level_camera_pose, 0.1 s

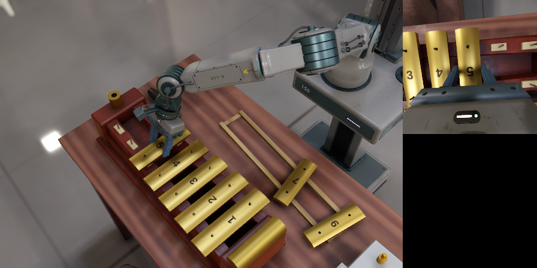R -187 967 668, -28 93 -24, -65 0 76, 51. Camera 1970, -6 81 59, 100 7 0
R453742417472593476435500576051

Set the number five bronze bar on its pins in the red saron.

R453744417472593476435500576041
